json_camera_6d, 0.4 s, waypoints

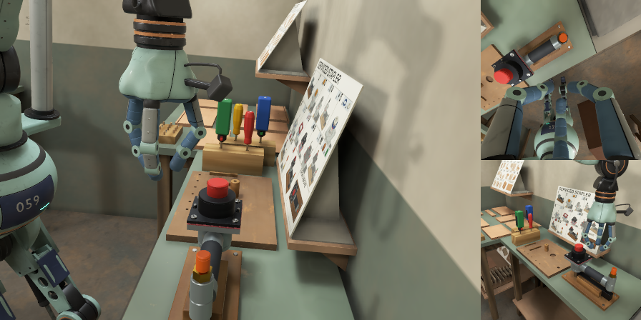R -107 4 485, -8 93 37, -88 10 -46, 25, tips 0 -21 146, 18 10 147, -18 10 146. Base. Camera 466, 8 -93 -37
{"arm": {"position": [-0.107, 0.004, 0.485], "rotation": [0.461, 0.361, -0.810, -0.884, 0.104, -0.457], "gripper": 0.025, "thumb": [0.000, -0.021, 0.146], "index": [0.018, 0.010, 0.147], "middle": [-0.018, 0.010, 0.146]}, "base": [0.000, 0.000, 0.000]}

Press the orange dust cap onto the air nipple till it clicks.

{"arm": {"position": [-0.129, -0.008, 0.497], "rotation": [0.460, 0.368, -0.808, -0.884, 0.100, -0.458], "gripper": 0.025, "thumb": [0.000, -0.021, 0.146], "index": [0.018, 0.010, 0.146], "middle": [-0.018, 0.010, 0.146]}, "base": [0.000, 0.000, 0.000]}
